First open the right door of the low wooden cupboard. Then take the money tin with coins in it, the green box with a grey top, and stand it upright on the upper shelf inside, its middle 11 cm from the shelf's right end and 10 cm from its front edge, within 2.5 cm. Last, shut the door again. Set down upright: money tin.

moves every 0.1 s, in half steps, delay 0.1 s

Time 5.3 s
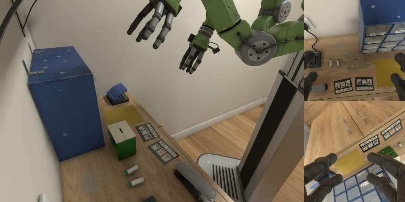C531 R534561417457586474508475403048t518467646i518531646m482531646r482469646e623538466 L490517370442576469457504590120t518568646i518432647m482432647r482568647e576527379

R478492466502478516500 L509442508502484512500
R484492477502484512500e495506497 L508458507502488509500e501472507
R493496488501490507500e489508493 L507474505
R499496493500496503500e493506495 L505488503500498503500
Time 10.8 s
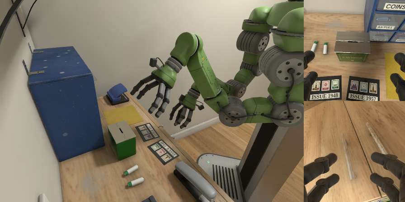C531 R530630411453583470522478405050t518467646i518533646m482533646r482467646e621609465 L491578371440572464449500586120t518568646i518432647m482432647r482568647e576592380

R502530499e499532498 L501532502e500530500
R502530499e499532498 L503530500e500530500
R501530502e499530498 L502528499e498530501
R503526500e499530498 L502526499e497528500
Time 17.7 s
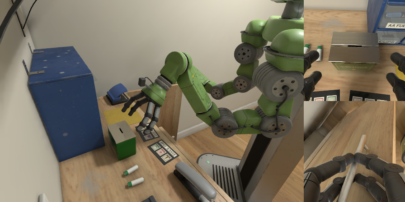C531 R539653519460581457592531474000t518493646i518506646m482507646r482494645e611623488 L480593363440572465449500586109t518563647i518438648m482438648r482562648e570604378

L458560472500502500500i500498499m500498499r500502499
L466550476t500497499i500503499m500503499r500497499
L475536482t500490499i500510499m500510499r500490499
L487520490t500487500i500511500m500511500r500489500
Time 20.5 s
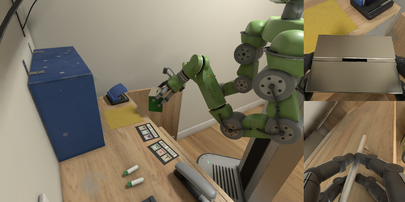C531 R539653518460581457592531474000t518493646i518506646m482507646r482494645e611622488 L506604430432572512518501598094t518555647i518445647m482445647r482555647e588612386

L503604520501512502500
L499608511500510500500
L496608508502510499500
L496608508501510502500
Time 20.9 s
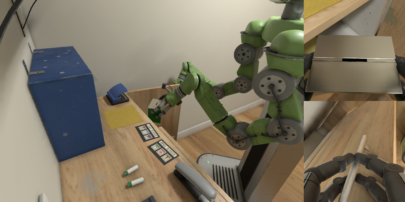C531 R539653518460581457592531474000t518493646i518506646m482507646r482494645e611622488 L506630435434572519528500596094t518555647i518445647m482445647r482555647e596623378

L498610507501510502500
L498608507501508502500
L496608508501508502500
L496608508500510500500
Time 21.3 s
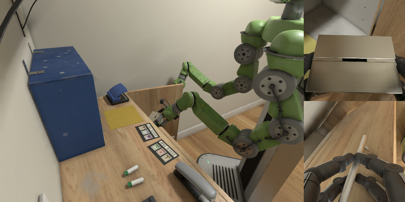C531 R539653518460581457592531474000t518493646i518506646m482507646r482494645e611622488 L505650437434572523533500594094t518555647i518445647m482445647r482555647e601627374

L498602507500510500500
L498590507501508502500
L498570504501506502500
L500550503
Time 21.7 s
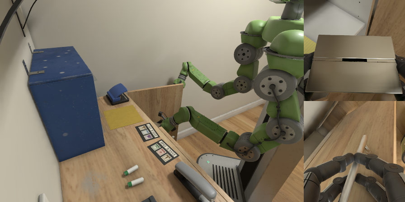C531 R539653518460581457592531474000t518493646i518506646m482507646r482494645e611622488 L504673439436572527539500592094t518555647i518445647m482445647r482555647e603631372

L500526503501502502500
L503510500
L502498499
hold
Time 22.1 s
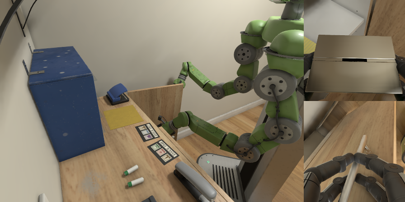C531 R539653518460581457592531474000t518493646i518506646m482507646r482494645e611622488 L504676439436572528540500592094t518555647i518445647m482445647r482555647e603631372

hold
L489500499500498500500
L473502496500496500500
L455504495500494500500
L443508492500490500500
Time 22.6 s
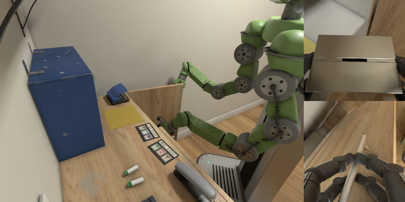C531 R539653518460581457592531474000t518493646i518506646m482507646r482494645e611622488 L500677439436572526538500592094t518555647i518445647m482445647r482555647e599631375

L427510492501488502500
L416512491501486502500
L407514490500484500500
L403514491500484500500
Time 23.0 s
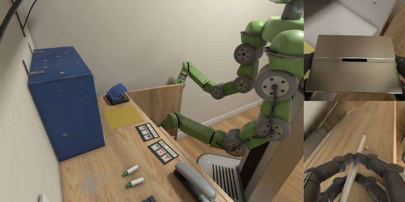C531 R539653518460581457592531474000t518493646i518506646m482507646r482494645e611622488 L486680438434572522531500595094t518555647i518445647m482445647r482555647e591631381

L404514489500484500500
L404514489500484500500
L408514491501486502500
L414514492501486502500
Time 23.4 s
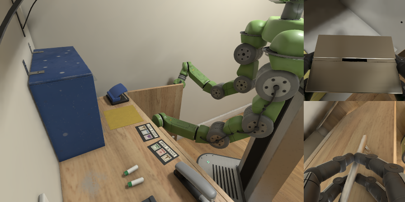C531 R539653518460581457592531474000t518493646i518506646m482507646r482494645e611622488 L462685435432572513518500598094t518555647i518445647m482445647r482555647e569626391

L434520494498490501500
L451526496498494501500
L470530498500496500500
L483522501
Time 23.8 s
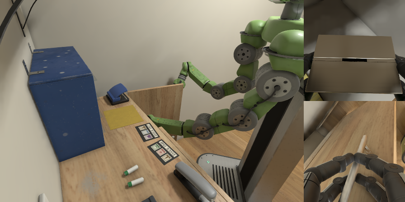C531 R539653518460581457592531474000t518493646i518506646m482507646r482494645e611622488 L448691434431572508512501599094t518555647i518445647m482445647r482555647e556619396

L496512501
L502504499
hold
hold
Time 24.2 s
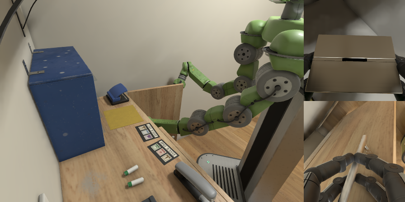C531 R539653518460581457592531474000t518493646i518506646m482507646r482494645e611622488 L447693434431572508512500599094t518555647i518445647m482445647r482555647e554618397

L502498499
hold
hold
hold
L502496499
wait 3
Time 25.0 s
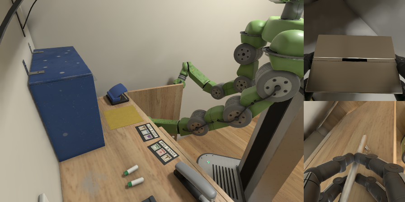C531 R539653518460581457592531474000t518493646i518506646m482507646r482494645e611622488 L447693434431572508512500599097t518556647i518443647m482443647r482556647e554618397

L502498499t500475499i500539497m500539497r500462497
Lt500490501i500517501m500516501r500484501
Lt500501500i500499500m500499500r500501500
Li500499500m500499500
Lt500502500i500499500m500499500r500502500
Lt500502500i500499500m500499500r500502500
Lt500505500i500496500m500496500r500504500
Lt500506500i500494500m500494500r500506500
Lr500504500
Lt500502500i500498500m500498500
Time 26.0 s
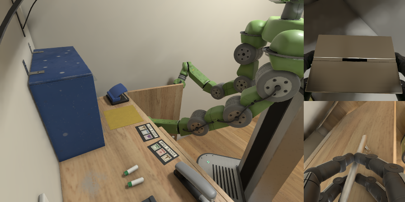C531 R539653518460581457592531474000t518493646i518506646m482507646r482494645e611622488 L447693434431572508512500599111t518564647i518437647m482437647r482562647e554618397

Li500499499m500499499r500501499
L517498496t500505499i500494499m500494499r500507499
L539494494t500508500i500490500m500490500r500511500
L565486492t500509500i500491500m500491500
L581472492r500505500
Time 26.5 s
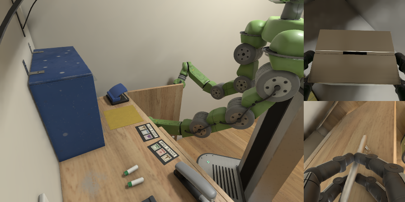C531 R539653518460581457592531474000t518493646i518506646m482507646r482494645e611622488 L452692434431572508512500599124t518570647i518429647m482429647r482571647e563623394

L589458493500496500500
L590442497500494500500
L584428502500492500500
L577420507500490500500
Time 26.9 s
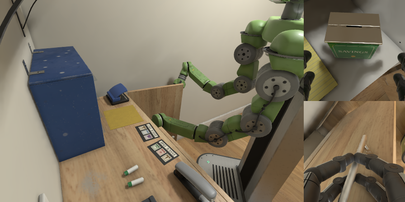C531 R539653518460581457592531474000t518493646i518506646m482507646r482494645e611622488 L468684433431572507510500600126t518573647i518427647m482427647r482573647e577628388

L573414511500490500500
L573414511500490500500
L572414509500488500500
L569412509499490498500
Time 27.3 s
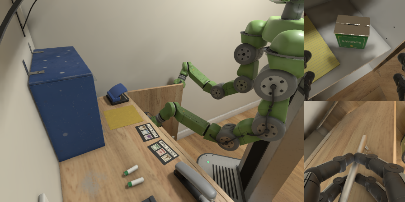C531 R539653518460581457592531474000t518493646i518506646m482507646r482494645e611622488 L486664435430572502502499600126t518573647i518427647m482427647r482573647e589628384

L565408507
L561406505498500497500
L553402499498508494500
L543394493499516493500
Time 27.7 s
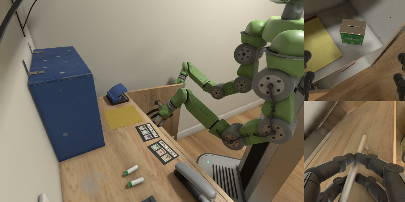C531 R539653518460581457592531474000t518493646i518506646m482507646r482494645e611622488 L500645436431572500501500600126t518573647i518427647m482427647r482573647e593624383

L531390488498524491500
L519390482497530490500
L504392473496534488500
L491398463496536488500
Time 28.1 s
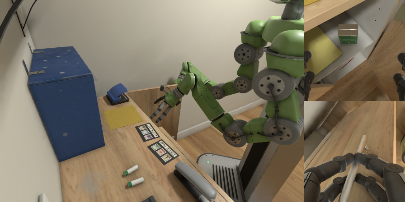C531 R539653518460581457592531474000t518493646i518506646m482507646r482494645e611622488 L506622434437577512520501598126t518573647i518427647m482427647r482573647e591617383

L481408457497534490500e452456510
L472422456500530490500
L473440460499524493500
L479460468498518494500
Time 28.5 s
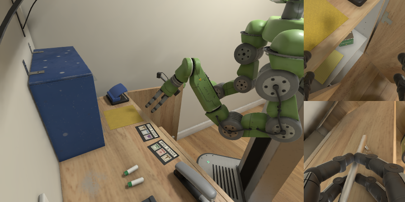C531 R539653518460581457592531474000t518493646i518506646m482507646r482494645e611622488 L501605426447581525542500591126t518573647i518427647m482427647r482573647e581608384

L488476482
hold
L500498497500500500500
hold
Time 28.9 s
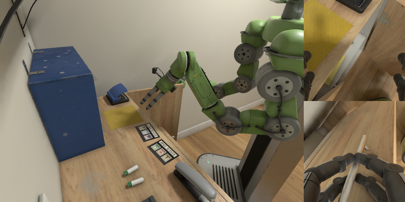C531 R539653518460581457592531474000t518493646i518506646m482507646r482494645e611622488 L499601423450582527548500588126t518573647i518427647m482427647r482573647e579605384

L502500499
hold
R507498487497504500500i500497499r500502499
R513500472493508498500
R520500451489512496500
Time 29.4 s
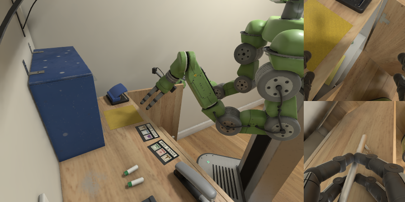C531 R540653516460581457591530471000t518493646i518506646m482507646r482494645e613623486 L499601423450582527548500588126t518573647i518427647m482427647r482573647e579605384

R526500436486516496500
R528502419484520492500r500503499
R526502405484522490500
R522502393489522486500
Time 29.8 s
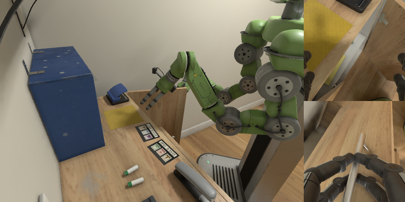C531 R546653500458578455587521456000t518493646i518506646m482507646r482494645e622626474 L499601423450582527548500588126t518573647i518427647m482427647r482573647e579605384

R517500389492522483500
R508500389493522482500
R503500388492522481500
R495500388491522482500
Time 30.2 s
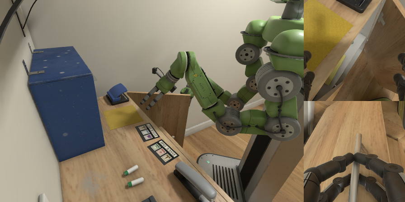C531 R548654477461582458580508441000t518493646i518506646m482507646r482494645e633630465 L499601423450582527548500588126t518573647i518427647m482427647r482573647e579605384

R488500389492522483500
R480498391493524485500
R475498392493526488500t500505498i500493497m500493497r500507497
R466498394491528489500t500515492i500478488m500478488r500521489
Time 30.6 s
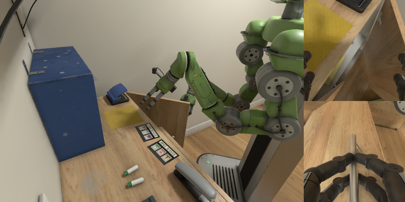C531 R544654454463585461569497428000t518493646i518506646m482507646r482494645e636632467 L499601423450582527548500588126t518573647i518427647m482427647r482573647e579605384

R460498396490528490500t500525485i500466476m500466476r500533477
R453498399489528493500t500526484i500464474m500464474r500535475
R447498402489530493500t500526484m500464474r500535475
R440498405489530493500t500524486i500467477m500466478r500532479
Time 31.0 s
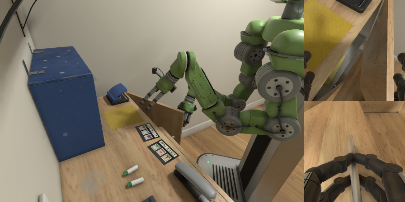C531 R535654432461585464551488415000t519495645i518505646m482505645r482496644e627634469 L499601423450582527548500588126t518573647i518427647m482427647r482573647e579605384

R433498410491530495500t500521488i500470481m500469481r500529482e422508473 Le500498500
R432498421491528495500t500516491i500475486m500475486r500523487
R434496430492526496500t500509495i500485492m500485492r500514493
R441496445493524498500t500502498i500495497m500495497r500504498
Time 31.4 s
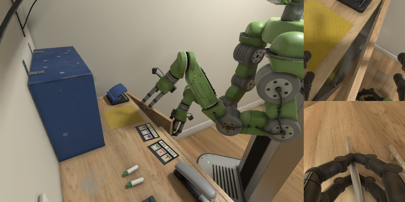C531 R521654415458585467533481407000t519495645i518505646m482505646r482495645e611634462 L499601423450582527548500588126t518573647i518427647m482427647r482573647e579605384

R449498456493520498500t500500499i500498499m500498499r500501500
R461498470494514499500r500501499 L503498500
R472498481497510500500i500498499m500499499
R485498491
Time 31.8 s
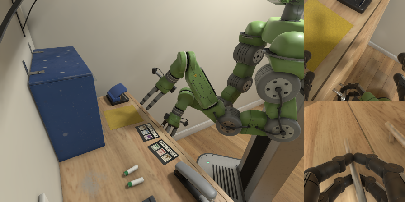C531 R513654408456584469522477405000t519493645i518506646m482506646r482495645e605632458 L499601423450582527548500588126t518573647i518427647m482427647r482573647e579605384

R493498498498502501500r500501499
R498498501
Rt500509496i500487494m500487493r500511494
Rt500516491i500477486m500478486r500521487
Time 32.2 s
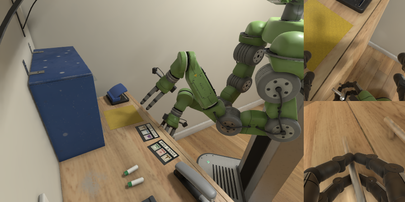C531 R512654407455584469521477405000t519493645i518506646m482507646r482494645e603632457 L499601423450582527548500588126t518573647i518427647m482427647r482573647e579605384

R502498503t499510494i500484490m500484490r500514491
R505498503500498500500t499501498i500497497m500497497r500502498
R518494503t499486501i500514502m500514502r500485503
R531488503t500479502i500522503m500523503r500477504
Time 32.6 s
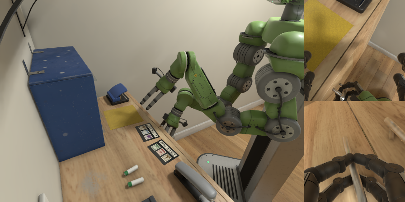C531 R513653408456584469522477405000t518491644i518506644m482508644r482493644e604632457 L499601423450582527548500588126t518573647i518427647m482427647r482573647e579605384

R549480504t500476502i500526503m500526503r500473503
R563474506t500479501i500523501m500524501r500477501
R566472506t500484500i500519500m500518500r500482500
R563474506i500511500m500511500r500490500
